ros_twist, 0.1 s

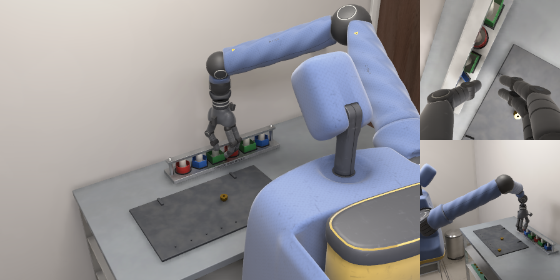R 838 -58 914, 2 0 -100, -86 -51 -1, 35, tips 0 -29 177, 15 28 178, -15 29 178. Base. Camera -563 487 1822, 82 -29 -50, -36 -93 -6

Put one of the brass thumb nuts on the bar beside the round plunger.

twist: {linear: {x: -0.127, y: 0.055, z: -0.034}, angular: {x: 0.00, y: 0.02, z: 0.77}}
gripper: {position: 0.035}
thumb: {thumb_x: 0.000, thumb_y: 0.000, thumb_z: 0.000}
index: {index_x: 0.000, index_y: 0.000, index_z: 0.000}
middle: {middle_x: 0.000, middle_y: 0.000, middle_z: 0.000}
cmd_vel: {linear: {x: 0.000, y: 0.000}, angular: {z: 0.00}}
